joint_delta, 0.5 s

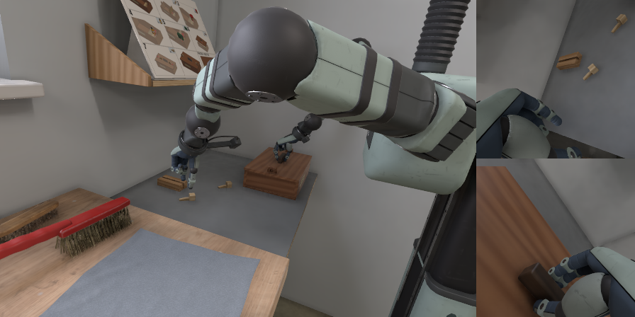R joints 146 48 -23 125 -8 25 -55, 407 -394 901, 1 -6 -100, 100 -2 1, 16, tips 12 24 105, 21 53 106, 5 53 105, -9 36 47. L joints 111 49 59 109 37 6 -67, 526 166 971, 1 0 -100, -82 58 -1, 20, tips 13 -17 104, 13 -62 105, 5 -36 62, -8 -34 56. Torso joints 774. Base. Camera 192 710 1259, 33 -89 -32, -92 -38 10

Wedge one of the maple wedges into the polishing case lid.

R500500500500500500500517t500493500i499509499m500508500r501499505 L500500500500500500500499t500500500i499499500m500500499r500500500 B500500500
